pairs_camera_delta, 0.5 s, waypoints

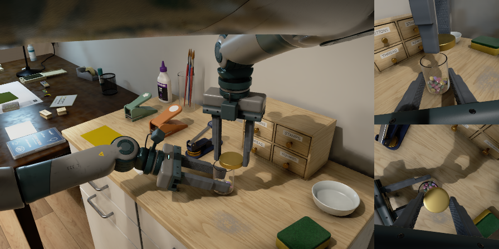R 107 78 731, 3 88 48, 92 16 -36, 59. L 91 141 783, 95 27 16, 2 48 -88, 51. Camera 1371, -3 -88 -48

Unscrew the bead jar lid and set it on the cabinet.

R: position x=+75 y=+75 z=-30 rotation rx=+0.0 ry=+0.5 rz=+0.7 grip=-10 | L: position x=-1 y=+5 z=+1 rotation rx=+0.1 ry=+0.1 rz=+0.4 grip=-10
